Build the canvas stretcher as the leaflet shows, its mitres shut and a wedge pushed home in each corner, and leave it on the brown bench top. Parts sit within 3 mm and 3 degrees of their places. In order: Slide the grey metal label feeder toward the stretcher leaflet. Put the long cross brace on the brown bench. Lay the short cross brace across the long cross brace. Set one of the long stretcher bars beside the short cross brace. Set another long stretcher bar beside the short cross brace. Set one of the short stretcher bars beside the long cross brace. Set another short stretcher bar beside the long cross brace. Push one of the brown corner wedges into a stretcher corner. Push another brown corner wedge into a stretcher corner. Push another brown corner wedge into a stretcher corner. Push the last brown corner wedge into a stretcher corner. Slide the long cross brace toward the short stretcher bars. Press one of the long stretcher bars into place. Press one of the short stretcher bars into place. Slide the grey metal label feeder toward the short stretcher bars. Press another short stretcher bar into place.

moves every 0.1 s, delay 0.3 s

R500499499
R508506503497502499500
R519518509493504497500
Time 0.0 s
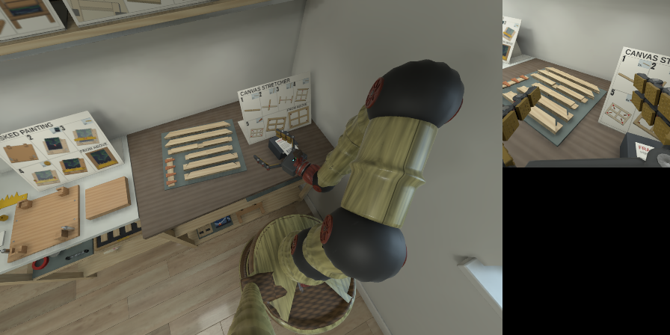C562 R524662365428515568566482573132e569548304

R528528514490506496500
R532531516488507496500
R532531515488508495500
R531530514488508495500
R530531514488508494500
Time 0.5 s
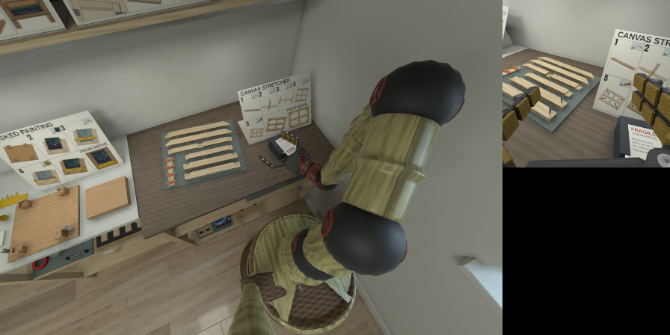C562 R532670369433524570569487571132e572550306

R530531515488508495500
R530530515488507494500
R530531514488507494500
R531530514488508494500
R531530514488508495500
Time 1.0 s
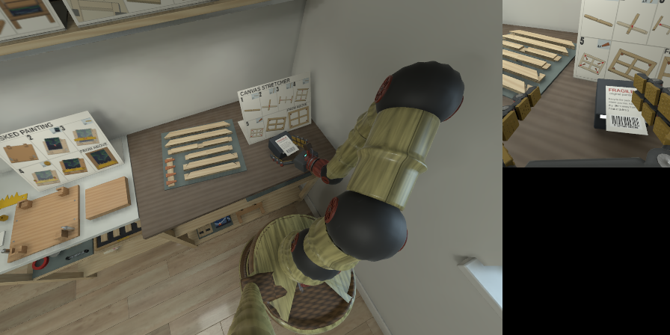C562 R548687377444543571577496563132e578553311

R523522510491506496500
R511510505495503497500
hold
hold
R499498498
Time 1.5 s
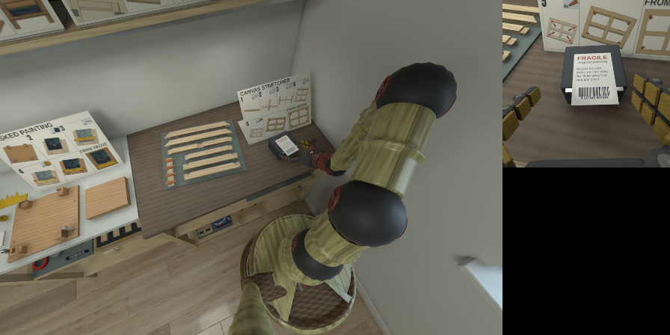C562 R561701384455559567583501555132e582558316

hold
hold
R499498499
R499497498
hold
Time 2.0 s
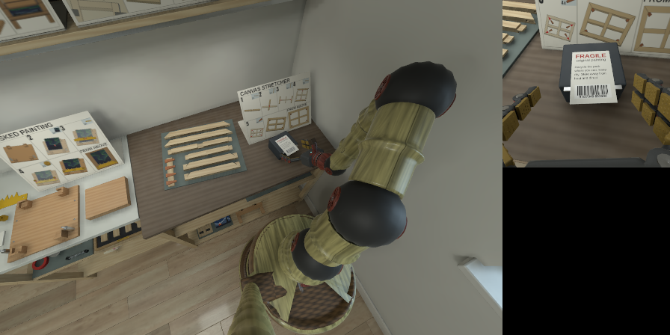C562 R562701384456560567584500555132e581557316

hold
hold
R498503505
R497508512
R497511515
R497511515500501500500
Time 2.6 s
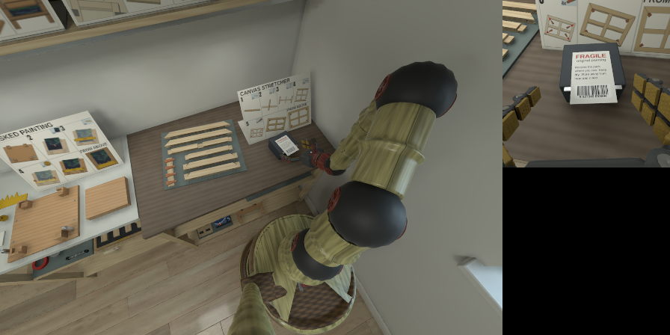C562 R562701384456560567584500555132e581557316

R494511515
R490513515
R488514516
R488514516
R488514516
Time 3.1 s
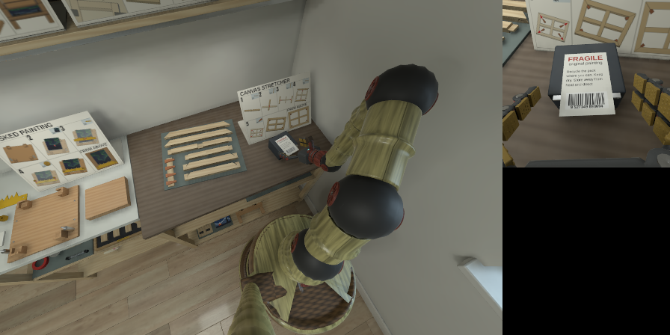C562 R560706391456560567584501554132e580563322

R489513515
R491510512
R494506508
hold
hold
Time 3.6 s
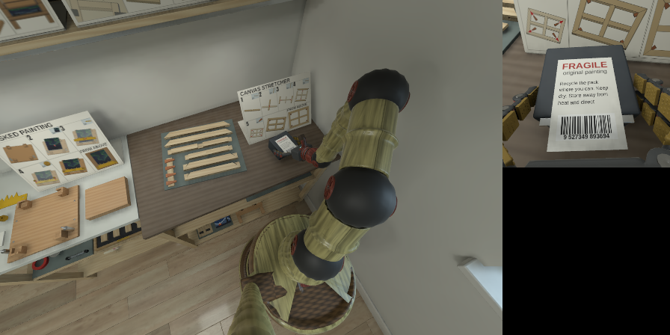C562 R554714399456560567584501554132e577570330

R500498499
R500498499500500500476
hold
hold
hold
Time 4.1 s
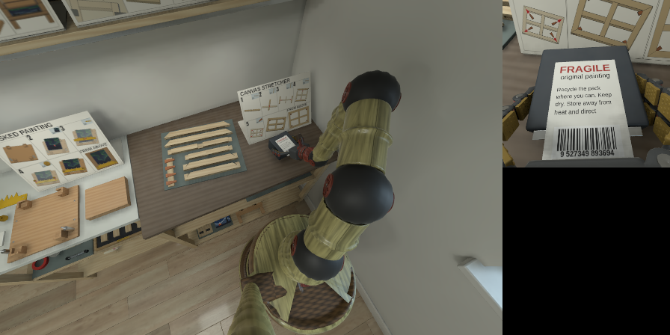C562 R553716402457560567584500554132e575572332

hold
hold
hold
hold
hold
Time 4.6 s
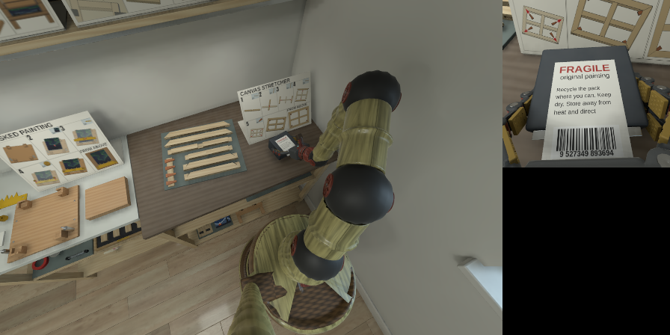C562 R553716402456560567584501554120e576572332

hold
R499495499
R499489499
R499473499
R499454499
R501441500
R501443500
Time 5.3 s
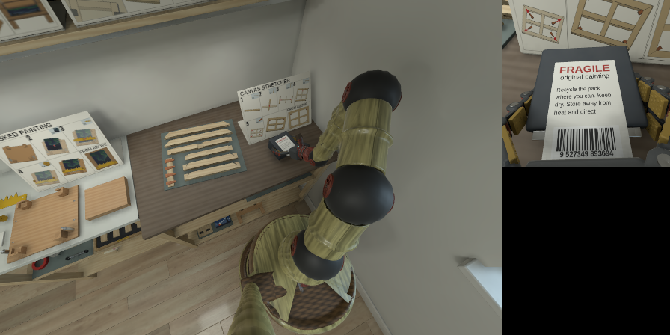C562 R553716400457561566584501554120e575572331

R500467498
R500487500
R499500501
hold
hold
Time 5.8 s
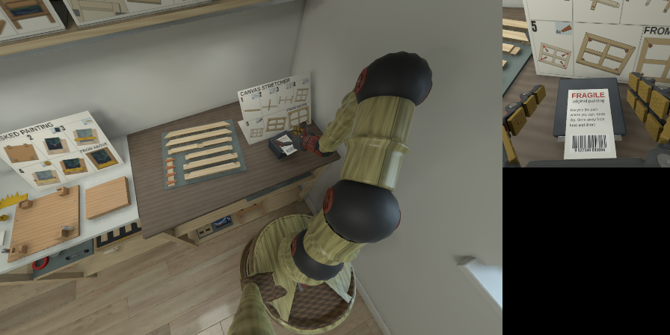C562 R553695402457560567584500554121e572555321

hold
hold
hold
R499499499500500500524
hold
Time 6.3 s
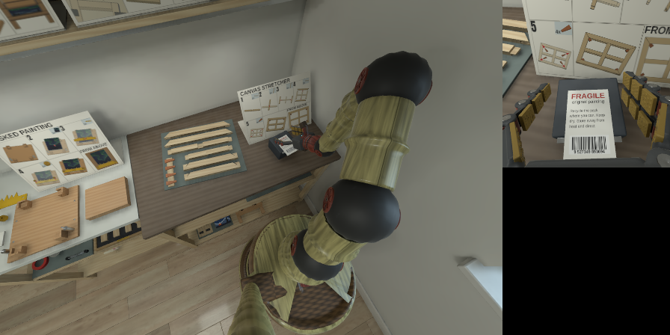C562 R553695402457560567584500554108e572555320

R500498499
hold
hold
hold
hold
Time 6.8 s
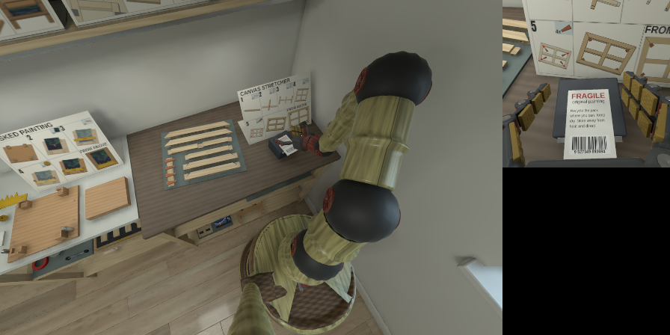C562 R553695402457560567584501554110e572555320

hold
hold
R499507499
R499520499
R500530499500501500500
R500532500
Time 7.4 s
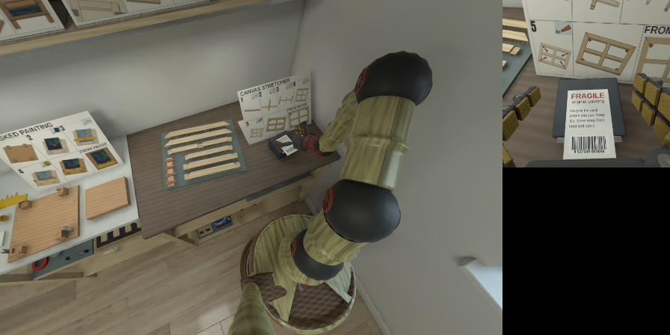C562 R553695402457560567584501554132e572555320

R500531500
R500531499
R500524499501501499500
R500514499
R500504499
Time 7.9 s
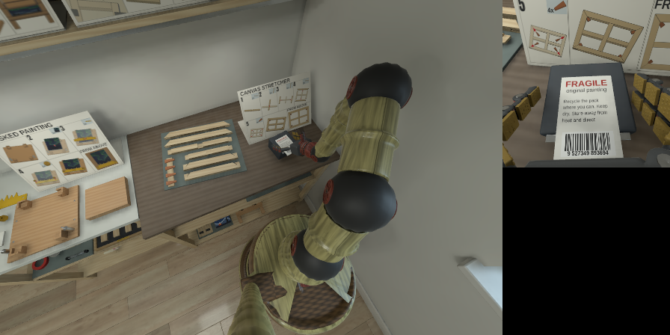C562 R553709402457560567584501554132e574566328

hold
hold
R499498499500500500476
hold
hold
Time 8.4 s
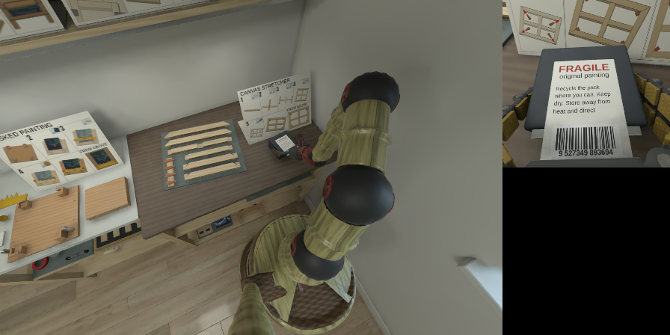C562 R553716402458560568585500553132e575573332

hold
hold
hold
hold
R500499499
hold
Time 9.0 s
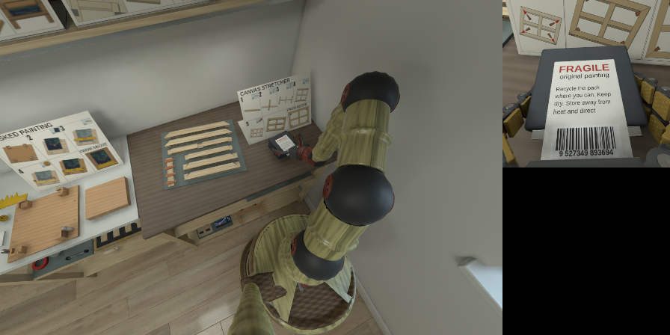C562 R553716402458560568585500553122e575573332

hold
R503499501
R507499504499501500500
R516499510499502500500
R525499516500503500500
R531498521500504500500
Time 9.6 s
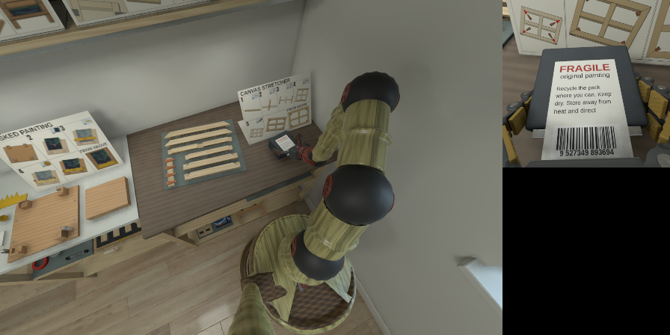C562 R553716403457560568585500553120e575573333

R531499520
R529499519500503500500
R529499519501504500500
R529499519501504500500
R530499520501503500500
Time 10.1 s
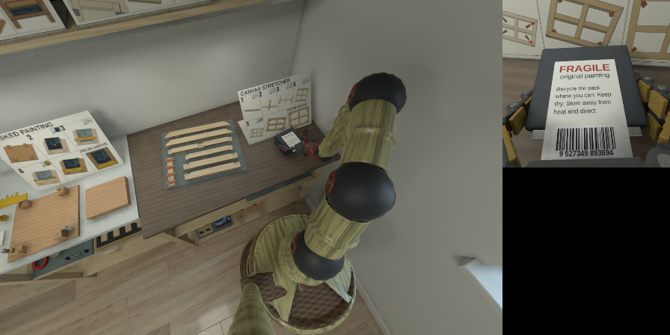C562 R563716409459561568586500551120e580574334

R530499520500503500500
R530499520500504500500
R529499519
R530499519501504500500
R530499519
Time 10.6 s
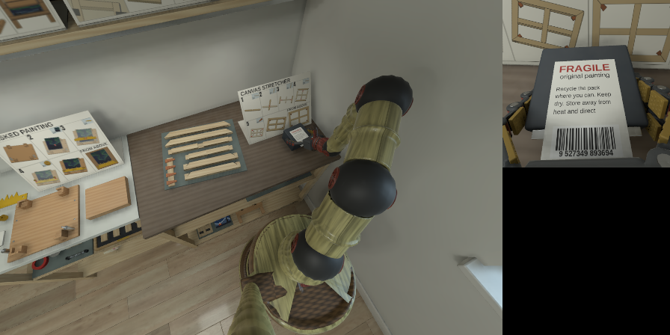C562 R576716418462561570588500548120e586577335

R530499519501503500500
R530499519500503499500
R529499519500504499500
R524499515
R517499511
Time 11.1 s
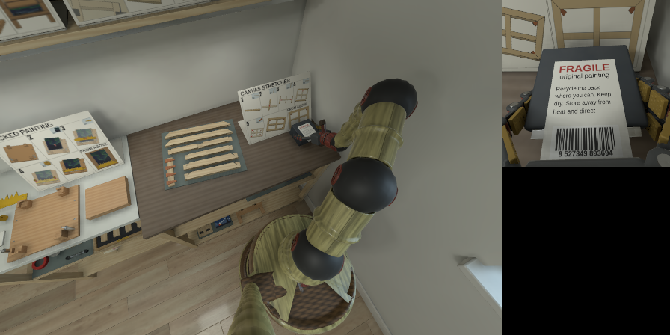C562 R588716426464560571590501544120e592580337

R512499507501502500500
R509499505501502500512
hold
hold
hold
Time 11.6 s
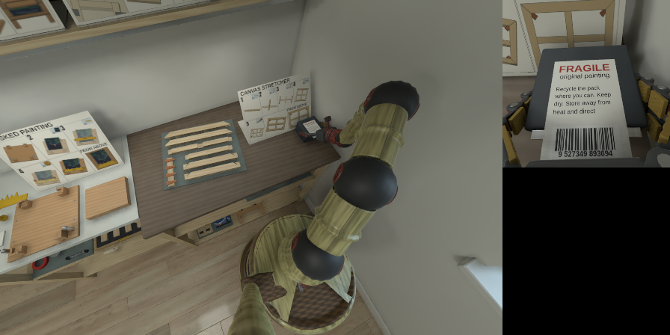C562 R595716431467561572591501542120e595582338

hold
R503497500
hold
hold
hold
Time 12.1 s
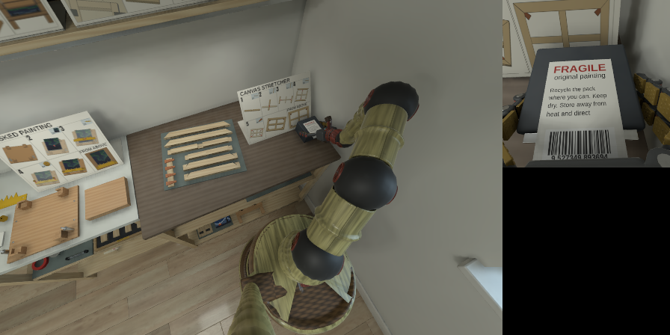C562 R596717431467561573591501541132e595583337

hold
hold
R499495499
R498491499
R498476499
R497461498
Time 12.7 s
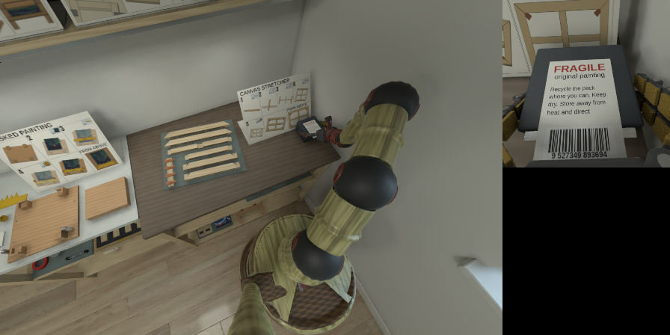C562 R596717431467560573591500541132e594582337

R494452496
R487457493500499500460
R473472488500499500460
R459487483500500500460
R449497478
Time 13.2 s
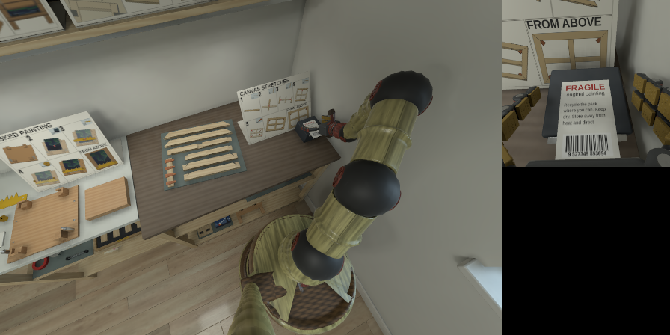C562 R594702430468560573592500540132e591572332

R447499477
R448502477500499500460
R450505479500499500460
R456511484500499500460e478504507
R461517489500499500460e481510512
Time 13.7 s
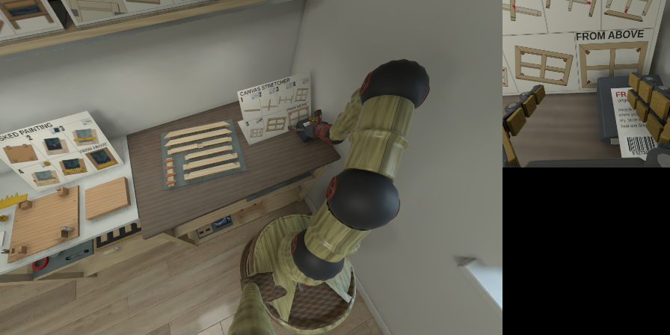C562 R573697422468560573592500540118e579563326

R466524494500499500460e484518519
R469529496500500500460
R472530498500500500460
R474529499500500500460
R483518498500500500460
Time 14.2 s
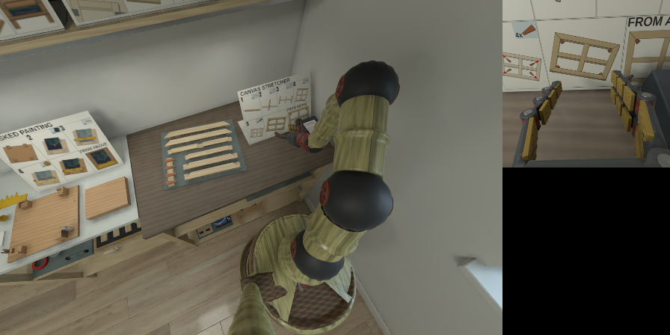C562 R553706416468560573591499541072e568565329

R493506499501500500463
R500498498
hold
hold
hold
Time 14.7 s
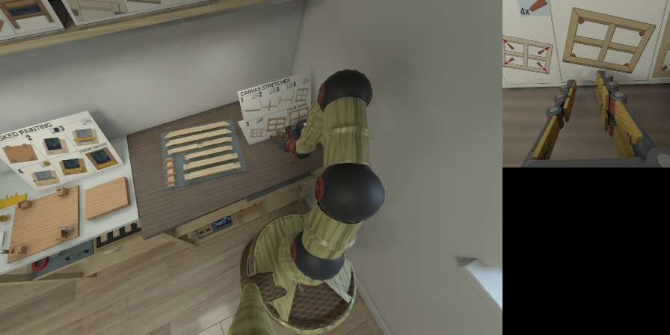C562 R545716416468560573591499541027e563574335

R498499504
R496500507
R496502508
R497505505
R497504505
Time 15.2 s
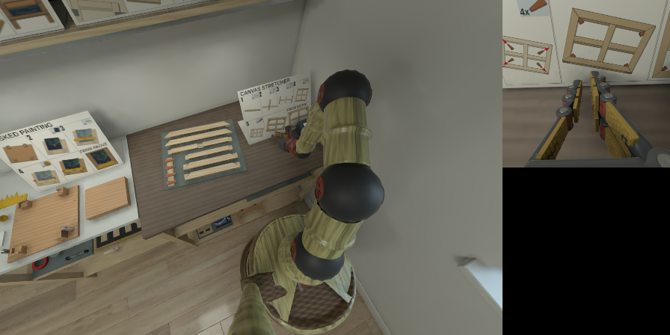C562 R544716417468560573591499541013e562574335

R496501508
R495497511500500500500
R495498511
R494498511
R494498511
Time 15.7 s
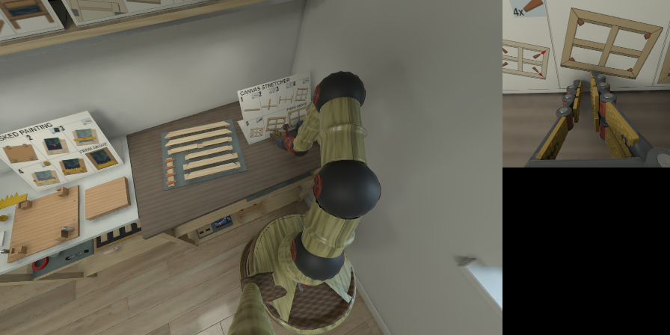C562 R542718421468560573591499541013e561577338

R494498511
R495498511
R495498511
R495498510
R496499507
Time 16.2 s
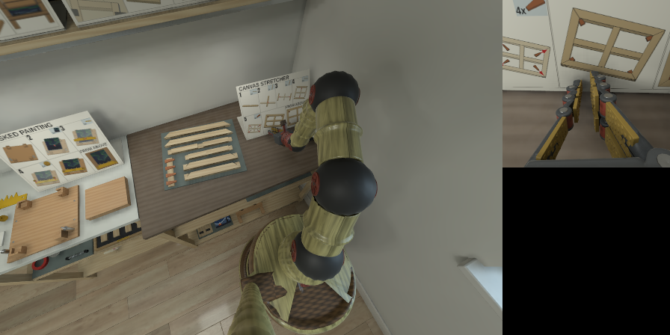C562 R540718427468560573591500541013e559578339

hold
hold
R500498500
hold
hold
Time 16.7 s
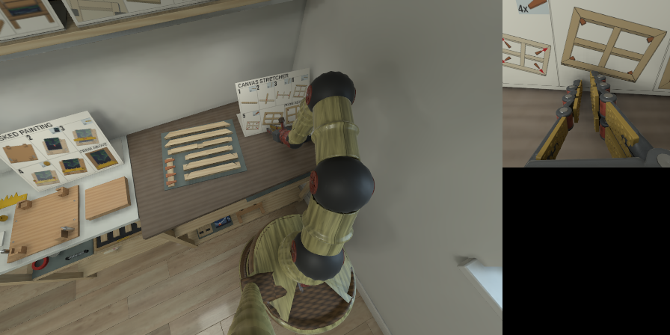C562 R538718431468560573591500541012e557579341

hold
R502498495
R503494491
R503479492
R499464495499498500500
R492465495495490498500
R485477493491482495500
R483490492489477493500
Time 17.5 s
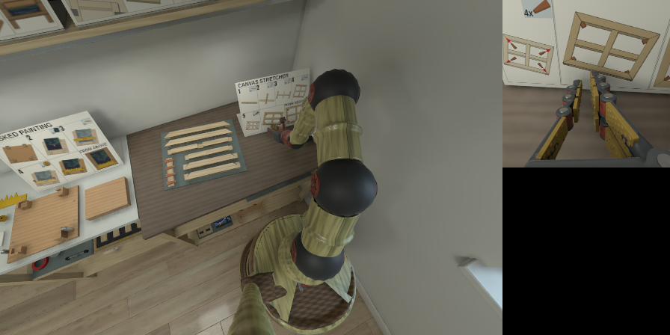C562 R539714428468560573591500541013e558576338

R482496492488476492500
R481499490488475491500
R479498490489474489500
R478499488490473488500
R476499488490472486500
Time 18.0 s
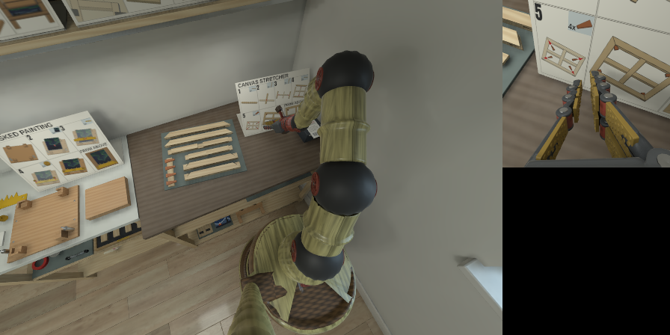C562 R531705426455574550574499567013e558565336

R475500487491471485500
R474500488493470484500
R475500487495470483500
R475499487496471482500
R474499486498471482500
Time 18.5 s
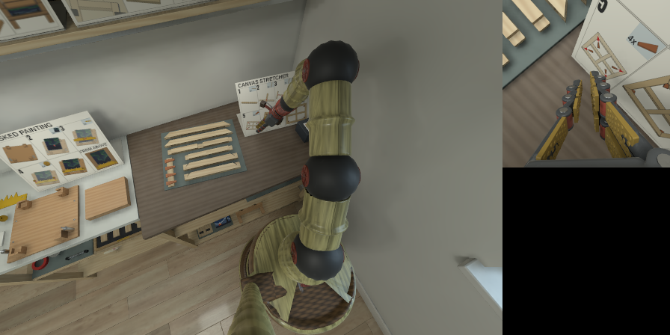C562 R520705420458590516535500594013e551562341

R473500486500471483500
R474501486502471483500
R475502486504471483500
R480509488504476486500
R488520492502486492500
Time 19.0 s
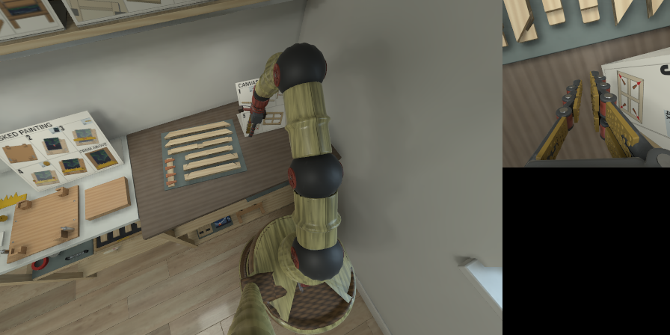C562 R507706414484599498485500599013e536564341

R496524496
R501516498
hold
R501497499
hold
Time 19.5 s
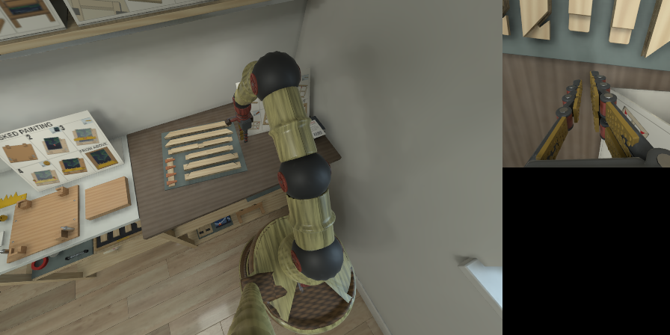C562 R500714411501600499459501591013e524568341

hold
hold
hold
R502498500
hold
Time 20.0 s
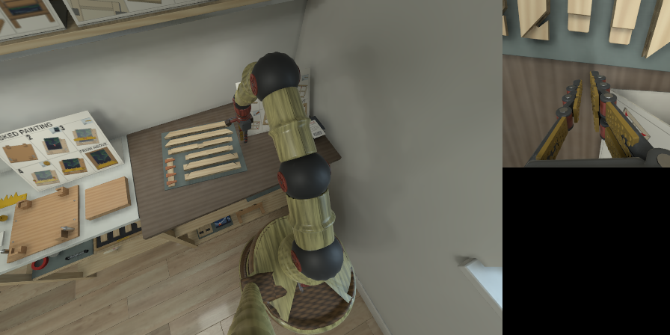C562 R500714411501600500459500591013e523568341

hold
hold
R502508499
R502516499
R501517498
R498509498
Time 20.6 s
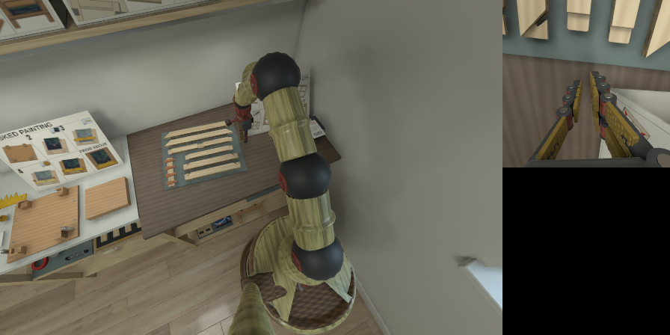C562 R500714411500600500459500591013e523569341

R493503495
R489501492
R485498492
R483499491
R481499491
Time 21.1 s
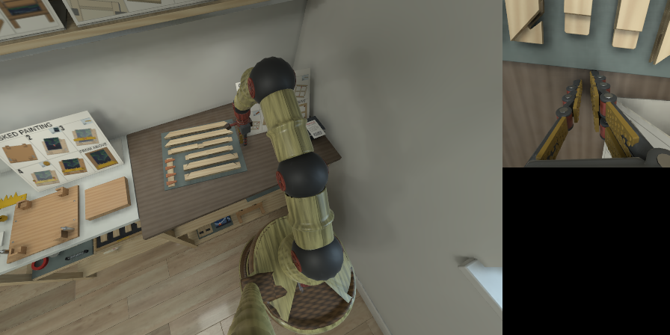C562 R498721410500600500459500591013e522572343

R482499490
R482499490
R482499490
R482499490
R481499490
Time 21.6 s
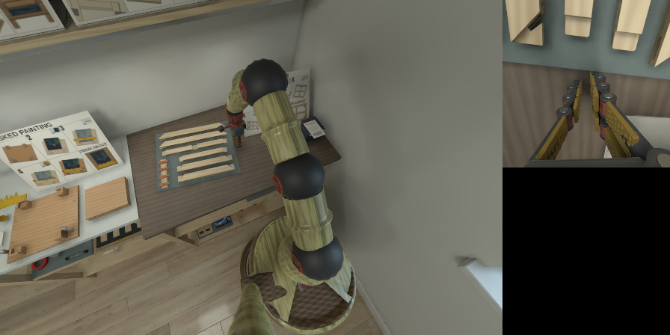C562 R490721406501600500460500591013e517572341

R482499491
R482499491
R482499490
R482499490
R482499490
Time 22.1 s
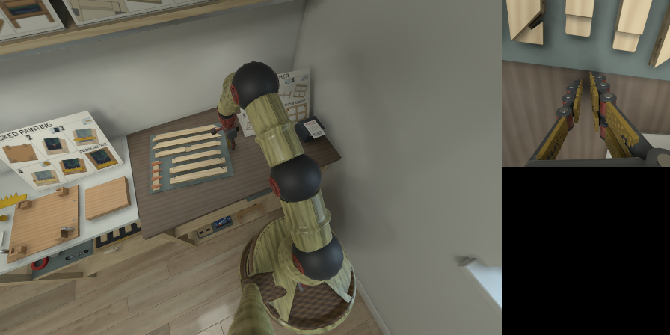C562 R481721402501600500459500591012e512572339

R482499491
R482499490
R482499491
R488499493
R493499496
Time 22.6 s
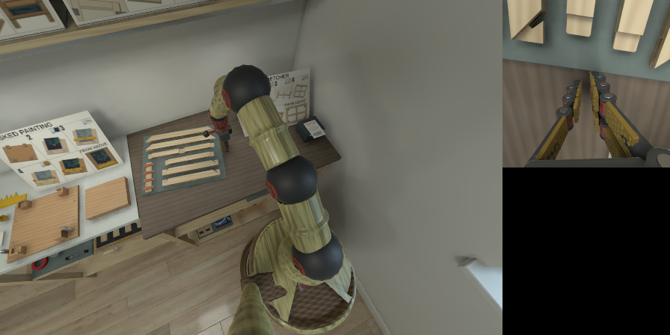C562 R472721398501600500460500591012e507573337

hold
hold
hold
R503497500
R506495502
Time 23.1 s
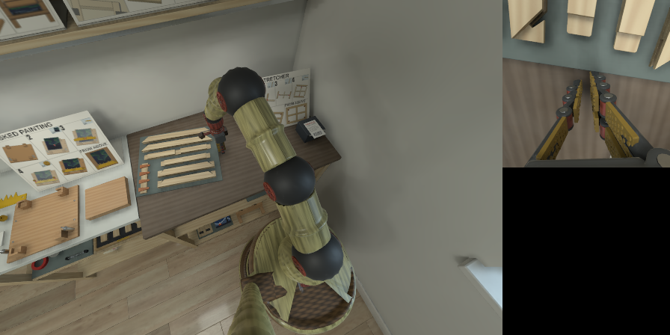C562 R468721396501600500460500591012e504573335

R507485502
R506474502
R503463501
R502462499
R501473499
hold
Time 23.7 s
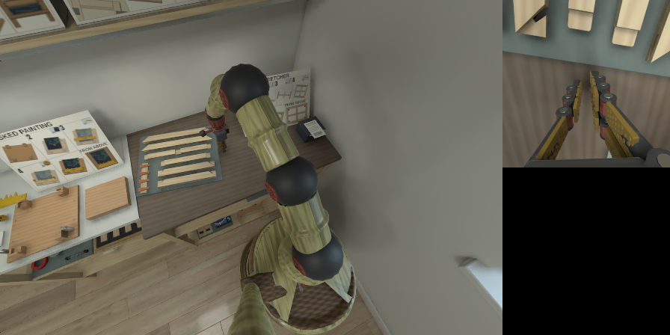C562 R470716397500600500459500591013e507570334

hold
hold
R501498499
hold
R501497498
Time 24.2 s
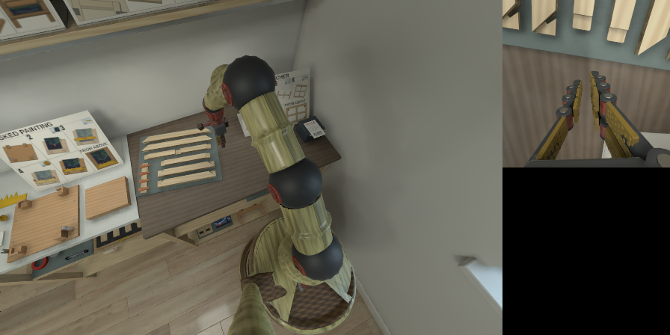C562 R470706397500600500459500591013e509564331

R501497498
R501497498
hold
hold
hold
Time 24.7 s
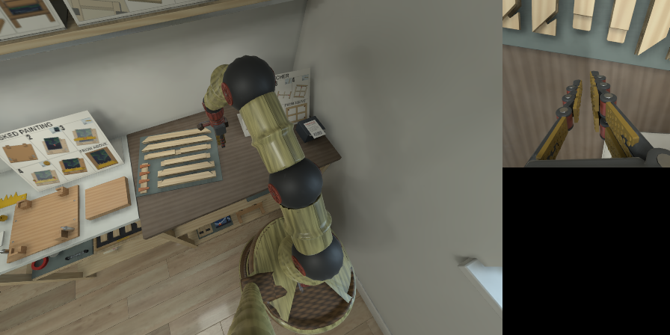C562 R470706397500600500459500591013e509564330

B500502500
B500509500
B500520500
B500532500
B500543500
B500551500
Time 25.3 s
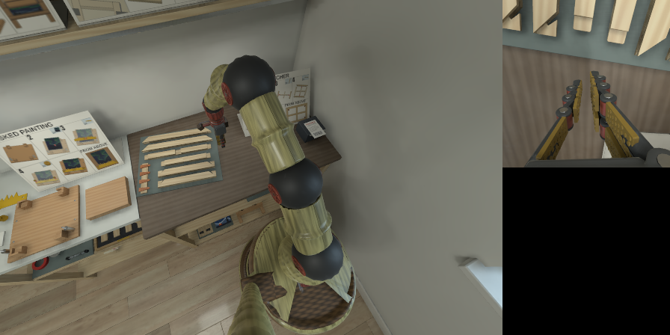C562 R470706397500600500459500591013e508564330

B501558500
B501562500
B500564500
B500564501
B500561501
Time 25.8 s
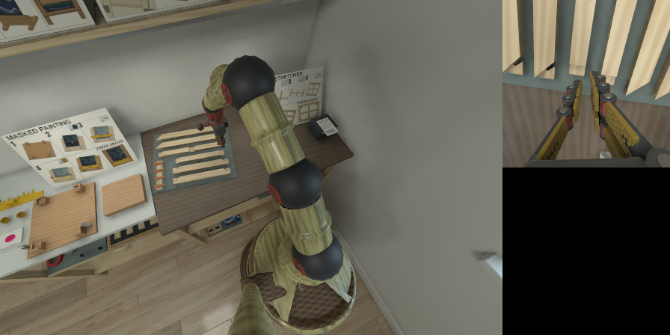C562 R470706397500600500459500591013e508564330

B500555500
B500548500
B500539500
B500528500
B500515500
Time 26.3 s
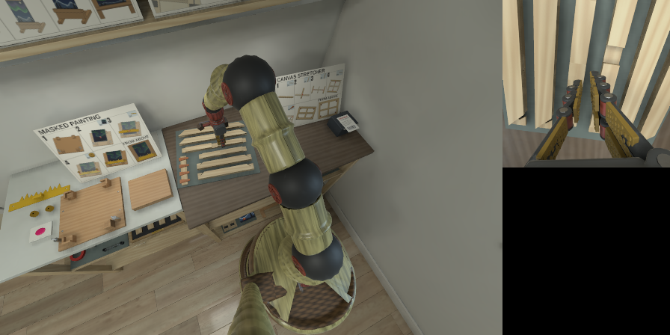C562 R471705397501600500459500591013e510563331

hold
hold
hold
hold
hold
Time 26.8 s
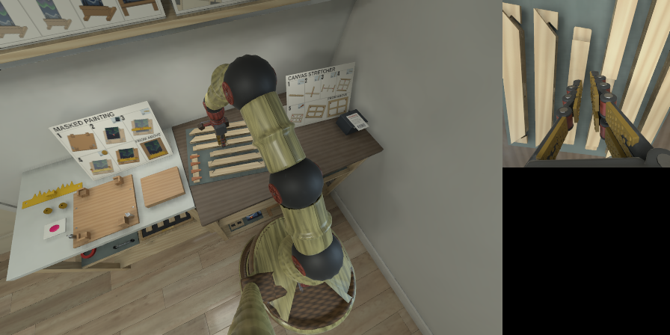C562 R472705397500600500459500591013e511563331

R503500502498501507527
R507501505495503515500
R511501508494504520500
R510501508494504520500
R508501508494504520500
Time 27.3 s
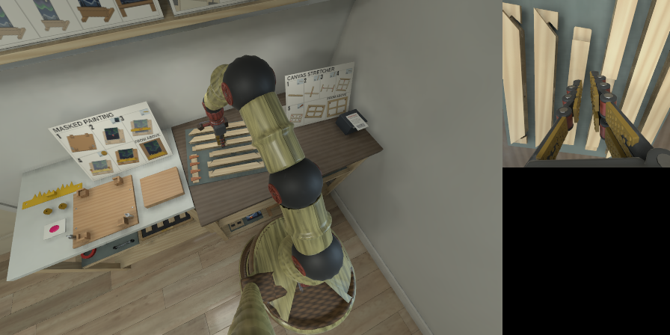C562 R471706397498600499459500591013e511563331

R507502508494504520500
R508502508494504520500
R509501508494504520500
R509500509494504520500
R509500509494504520500
